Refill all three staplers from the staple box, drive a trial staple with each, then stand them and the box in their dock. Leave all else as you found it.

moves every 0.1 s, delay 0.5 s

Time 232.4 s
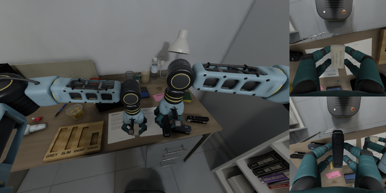C542 R524589310499600500400499501021t518482631i519519631m481520631r481481631e598535288 L490607312501600498400501501029t519522631i519478630m481478631r481522630e416542297 E500542

Li498509497m498508498r498492498 B506551538
Li498509497m498508498r498492498 B505542531
Li498509498m498508498r498492498 B503528521
Li498509498m498508498r498492498 B501512509
Li498509498m498508498r498492498
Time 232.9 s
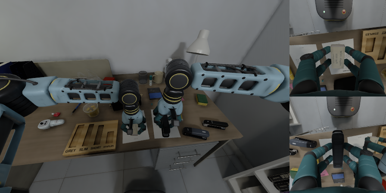C542 R523589309500600500400500501021t518482631i519519631m481520631r481481631e597535288 L489607311501600498400501501029t519522631i519477631m481478631r481522630e415542295 E500542

Li498509497m498508498r498492498
Li498509497m498508498r498492498
Li498509497m498508498r498492498
Li498509498m498508498r498492498
Li498509498m498508498r498492498
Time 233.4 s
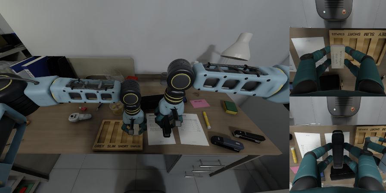C542 R524589309500600500400500501021t518482631i519519631m481520631r481481631e600535287 L490607311501600498400501501029t519522631i519477631m481478631r481522630e417542296 E500542

Li498509498m498508498r498492498
Ri500481492 Li498509497m498508498r498492498
Li498509497m498508498r498492498
Li498509497m498508498r498492498
Li498509498m498508498r498492498
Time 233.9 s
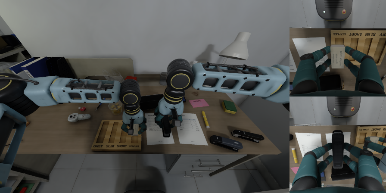C542 R523589309499600500400499501021t518482631i519519631m481520631r481481631e597535288 L489607311500600498400500501029t519522631i519477631m481478631r481522630e415542296 E500542

Li498509498m498508498r498492498
L499504499i498509498m498508498r498492498
L498513499i498509497m498508498r498492498
L497525499i498509497m498508498r498492498
L496534499i498509497m498508498r498492498
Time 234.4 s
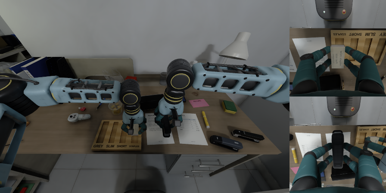C542 R523589309499600500400499501021t518482631i519519631m481520631r481481631e597535288 L489607311500600498400500501029t519522631i519478630m481478631r481522630e415542296 E500542

L496536499i498509498m498508498r498492498
L497530499i498509498m498508498r498492498
L498521499i498509498m498508498r498492498
L499511499i498509497m498508498r498492498
L499504499i498509497m498508498r498492498
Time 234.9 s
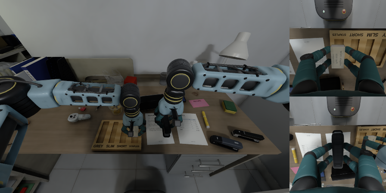C542 R523589309499600500400499501021t518482631i519519631m481520631r481481631e597535288 L488616311500600498400500501029t519522631i519478630m481478631r481522630e414545296 E500542

Li498509497m498508498r498492498
Li498509498m498508498r498492498
Li498509498m498508498r498492498
Li498509498m498508498r498492498
Li498509497m498508498r498492498
